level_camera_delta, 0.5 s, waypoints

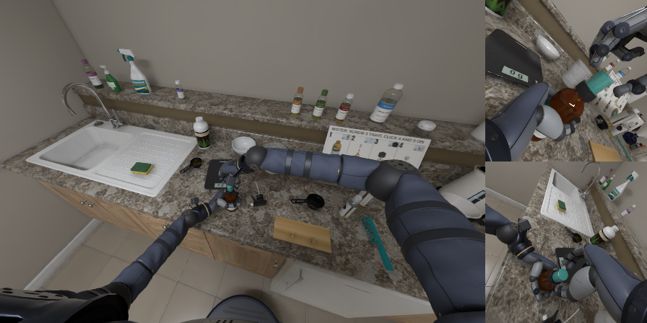R -50 522 397, -2 100 -1, -79 -1 62, 44, tips 15 17 125, 23 76 126, 6 76 126, -10 41 65, -22 39 59. L -18 637 398, 99 11 -4, -3 -5 -100, 17, tips 16 -22 123, 21 -58 124, 4 -50 123, -11 -58 120, -27 -73 109. Base. Head 8 45. Camera 1616, 0 71 71, 100 0 0

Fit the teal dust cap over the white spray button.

R524430496t500500500i500500500m500501500r500499501l500500500 L500502500499500500532t499516500i500478500m500476501r500483501l500486500 B500500500 E500500
